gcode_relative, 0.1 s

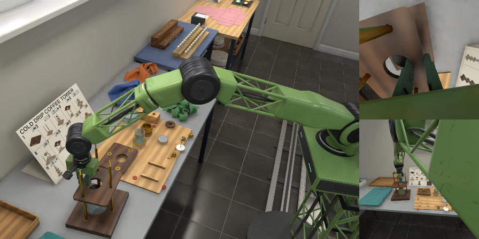R 1066 310 161, 0 1 -100, 100 -8 0, 23. Base. Camera 693 1087 1189, 3 -78 -63, -99 -13 10

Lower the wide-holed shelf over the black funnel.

G91 G1 X0.0 Y0.0 Z0.0 A0.0 B0.0 C0.0 S0.5
